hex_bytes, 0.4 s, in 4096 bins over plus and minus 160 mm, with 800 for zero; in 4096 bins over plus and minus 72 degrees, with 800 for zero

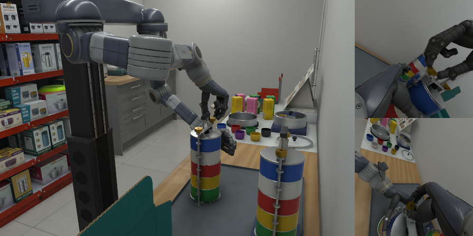R 118 286 972, -5 100 -3, 89 6 46, 22, tips 15 28 125, 24 64 126, 7 66 125, -10 40 66, -22 39 59. L 111 371 929, -39 1 -92, -92 0 39, 96, tips 15 23 117, 21 -117 118, 4 -118 119, -12 -118 115, -28 -114 95. Base. Camera 575, -1 29 96, 100 2 0

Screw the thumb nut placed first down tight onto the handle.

8017FC84180180D916F3A80D86F7D77F17C37EC7FA7C57E88017FF7F3800800800800800800800800800000800800800800800800800800800800800800800800800800800800
